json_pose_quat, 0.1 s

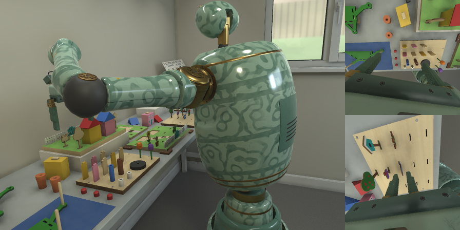R 544 -351 63, 0 0 -100, -96 -26 0, 22. L 404 439 207, 0 0 -100, 0 -100 0, 110. Base. Camera -338 862 420, 61 -75 -25, -79 -62 -5
{"right": {"position": [0.544, -0.351, 0.063], "rotation": [0.001, -0.795, 0.607, 0.003], "gripper": 0.022}, "left": {"position": [0.404, 0.439, 0.207], "rotation": [0.000, -1.000, 0.000, -0.002], "gripper": 0.110}, "base": [0.000, 0.000, 0.000]}

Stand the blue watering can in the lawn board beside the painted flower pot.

{"right": {"position": [0.548, -0.355, 0.039], "rotation": [0.000, -0.794, 0.608, -0.001]}}
